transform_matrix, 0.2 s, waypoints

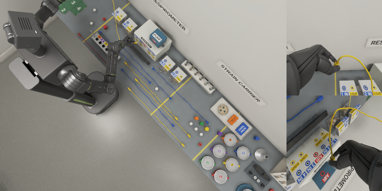R 565 -152 204, 68 -61 -40, 50 79 -35, 2, tips 12 30 104, 13 52 106, 6 38 53, -8 37 47, -18 35 43. L 648 242 373, 30 -55 -78, -94 -33 -12, 3, tips 13 -27 104, 13 -49 106, 5 -38 53, -8 -36 47, -18 -35 43. Base. Camera 221 -631 1428, 9 10 -99, 74 -67 0
right matrix: -0.529 0.502 0.684 0.565 -0.039 0.791 -0.610 -0.152 -0.848 -0.350 -0.399 0.204; gripper: 0.002; thumb: 0.012 0.030 0.104; index: 0.013 0.052 0.106; middle: 0.006 0.038 0.053; ring: -0.008 0.037 0.047; little: -0.018 0.035 0.043
left matrix: 0.189 -0.936 0.296 0.648 -0.767 -0.329 -0.551 0.242 0.613 -0.123 -0.780 0.373; gripper: 0.003; thumb: 0.013 -0.027 0.104; index: 0.013 -0.049 0.106; middle: 0.005 -0.038 0.053; ring: -0.008 -0.036 0.047; little: -0.018 -0.035 0.043
base: 0.000 0.000 0.000

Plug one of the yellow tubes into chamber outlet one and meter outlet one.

right matrix: -0.620 0.293 0.728 0.577 -0.130 0.877 -0.463 -0.125 -0.774 -0.382 -0.506 0.148; gripper: 0.000; thumb: 0.013 0.042 0.100; index: 0.015 0.039 0.102; ring: -0.008 0.036 0.048
left matrix: 0.246 -0.912 0.328 0.672 -0.704 -0.401 -0.586 0.200 0.666 -0.087 -0.741 0.335; gripper: 0.000; thumb: 0.014 -0.040 0.100; index: 0.015 -0.036 0.102; little: -0.018 -0.036 0.042
